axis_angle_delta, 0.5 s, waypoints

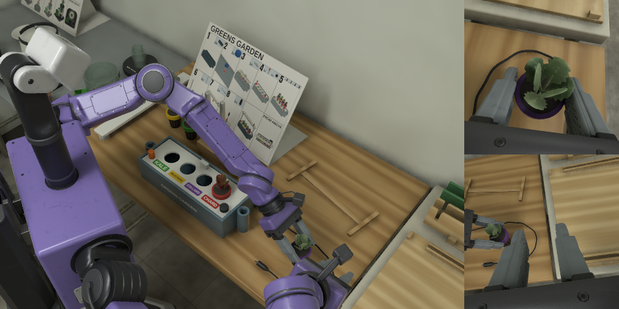R 453 -426 307, 73 30 -62, 37 -93 0, 32. L 513 -248 95, 26 -68 -68, -93 -35 0, 53. Base. Camera 67 -749 1133, 31 61 -73, 89 -46 0

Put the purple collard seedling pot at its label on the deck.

right position: 0.0 0.1 0.1; rotation: -0.92 -0.31 -0.26 0.1
left position: -5.6 15.8 10.5; rotation: 0.01 0.00 -1.00 7.5; gripper: 5.0
base: 0.0 0.0 0.0
